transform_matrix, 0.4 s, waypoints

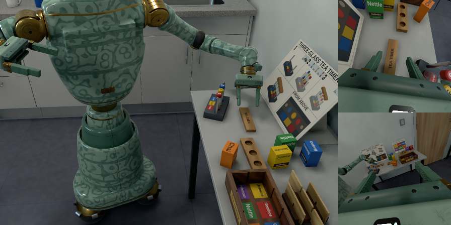R 416 -216 406, 47 86 -22, 87 -49 -5, 110. L 424 530 78, 63 -32 -70, -44 -90 2, 66. Base. Camera 1286 -210 808, -74 32 -59, 39 92 1
right matrix: 0.144 0.872 0.468 0.416 0.167 -0.488 0.857 -0.216 0.975 -0.045 -0.216 0.406; gripper: 0.110
left matrix: 0.639 -0.435 0.634 0.424 -0.297 -0.900 -0.319 0.530 0.709 0.015 -0.705 0.078; gripper: 0.066
base: 0.000 0.000 0.000

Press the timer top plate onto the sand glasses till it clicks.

right matrix: 0.144 0.872 0.468 0.416 0.167 -0.487 0.857 -0.216 0.976 -0.045 -0.215 0.406
left matrix: 0.655 -0.388 0.649 0.432 -0.270 -0.922 -0.279 0.530 0.706 0.008 -0.708 0.066
